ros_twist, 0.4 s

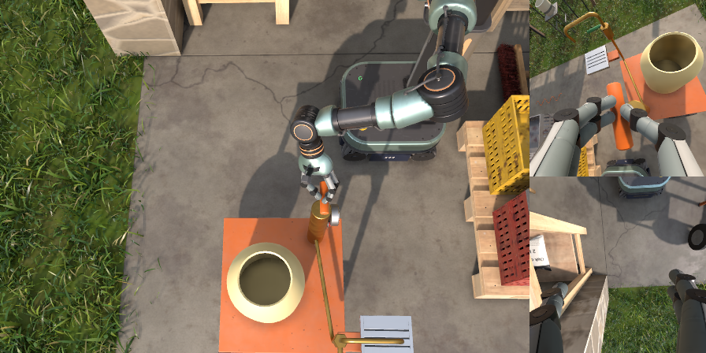R 656 -237 1033, 0 0 -100, 0 100 0, 126, tips 0 -75 146, 12 74 147, -12 74 147. L 387 680 1068, -20 53 -82, 90 -23 -37, 5, tips 0 12 145, 12 -10 146, -12 -10 146. Camera 477 1068 2421, 5 -31 -95, -100 -1 -4

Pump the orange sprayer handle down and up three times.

right_twist: {linear: {x: -0.001, y: 0.000, z: 0.000}, angular: {x: 0.00, y: 0.00, z: 0.00}}
right_gripper: {position: 0.126}
right_thumb: {thumb_x: 0.000, thumb_y: 0.000, thumb_z: 0.000}
right_index: {index_x: 0.000, index_y: 0.000, index_z: 0.000}
right_middle: {middle_x: 0.000, middle_y: 0.000, middle_z: 0.000}
left_twist: {linear: {x: -0.002, y: 0.000, z: -0.189}, angular: {x: 0.00, y: 0.00, z: 0.00}}
left_gripper: {position: 0.005}
left_thumb: {thumb_x: 0.000, thumb_y: 0.000, thumb_z: 0.000}
left_index: {index_x: 0.000, index_y: 0.000, index_z: 0.000}
left_middle: {middle_x: 0.000, middle_y: 0.000, middle_z: 0.000}
